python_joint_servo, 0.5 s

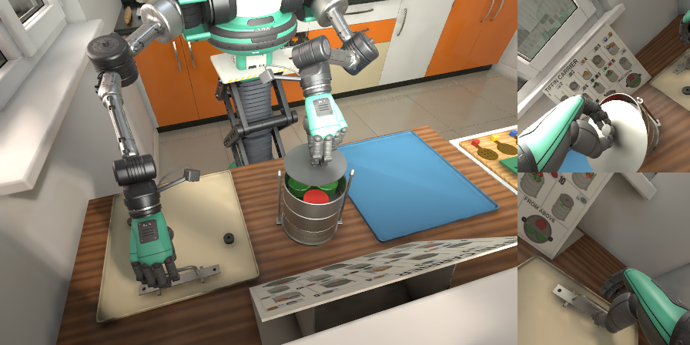R joints 82 53 -91 59 77 -39 18, 659 -427 81, 1 -1 -100, 100 -9 1, 32, tips 15 23 124, 21 69 126, 4 71 125, -12 70 122, -28 72 110. L joints 68 6 -56 82 25 -88 45, 587 -57 203, 2 3 -100, -99 17 -2, 14, tips 15 -30 124, 24 -60 125, 6 -59 125, -10 -43 56, -22 -42 51. Torso joints 254. Base. Camera 987 -325 624, -68 22 -70, 35 94 -5
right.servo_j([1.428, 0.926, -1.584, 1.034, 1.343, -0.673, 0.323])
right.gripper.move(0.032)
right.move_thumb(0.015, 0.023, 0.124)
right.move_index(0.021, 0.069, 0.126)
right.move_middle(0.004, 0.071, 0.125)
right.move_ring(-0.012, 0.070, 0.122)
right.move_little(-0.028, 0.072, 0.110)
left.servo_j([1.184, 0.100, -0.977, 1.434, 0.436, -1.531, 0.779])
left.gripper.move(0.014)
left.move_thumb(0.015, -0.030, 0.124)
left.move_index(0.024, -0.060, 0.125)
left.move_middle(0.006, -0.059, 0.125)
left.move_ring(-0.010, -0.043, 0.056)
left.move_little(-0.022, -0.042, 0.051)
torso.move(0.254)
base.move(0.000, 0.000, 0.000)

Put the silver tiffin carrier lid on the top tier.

right.servo_j([1.371, 0.891, -1.581, 0.980, 1.336, -0.618, 0.325])
right.gripper.move(0.030)
right.move_thumb(0.015, 0.024, 0.124)
right.move_index(0.021, 0.070, 0.126)
right.move_middle(0.004, 0.070, 0.125)
left.servo_j([1.219, 0.017, -0.987, 1.225, 0.419, -1.413, 0.732])
left.gripper.move(0.000)
left.move_thumb(0.016, -0.041, 0.121)
left.move_index(0.023, -0.054, 0.123)
left.move_middle(0.006, -0.054, 0.123)
left.move_ring(-0.010, -0.042, 0.056)
